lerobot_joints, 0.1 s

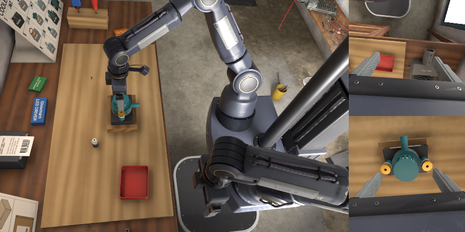R joints 5 35 15 87 -31 66 23, 515 -202 168, 0 0 -100, 0 100 0, 106. L joints -27 -9 -8 115 -21 81 23, 297 217 299, 0 0 -100, 0 100 0, 110. Torso joints 514. Base. Camera 491 411 1013, -17 -51 -84, -99 12 12
{"right_j1.pos": 4.6, "right_j2.pos": 34.7, "right_j3.pos": 14.7, "right_j4.pos": 87.2, "right_j5.pos": -31.2, "right_j6.pos": 65.6, "right_j7.pos": 22.6, "right_grip.pos": 96, "left_j1.pos": -26.9, "left_j2.pos": -9.1, "left_j3.pos": -8.3, "left_j4.pos": 115.3, "left_j5.pos": -20.5, "left_j6.pos": 81.1, "left_j7.pos": 23.3, "left_grip.pos": 100, "t1.pos": 514.5, "forward.pos": 0.0, "left.pos": 0.0, "turn_left.pos": 0.0}

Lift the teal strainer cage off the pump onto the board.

{"right_j1.pos": 5.1, "right_j2.pos": 36.1, "right_j3.pos": 13.9, "right_j4.pos": 88.9, "right_j5.pos": -32.0, "right_j6.pos": 62.4, "right_j7.pos": 23.2, "right_grip.pos": 66, "left_j1.pos": -26.9, "left_j2.pos": -9.2, "left_j3.pos": -8.3, "left_j4.pos": 115.3, "left_j5.pos": -20.5, "left_j6.pos": 81.1, "left_j7.pos": 23.3, "left_grip.pos": 100, "t1.pos": 514.5, "forward.pos": 0.0, "left.pos": 0.0, "turn_left.pos": 0.0}
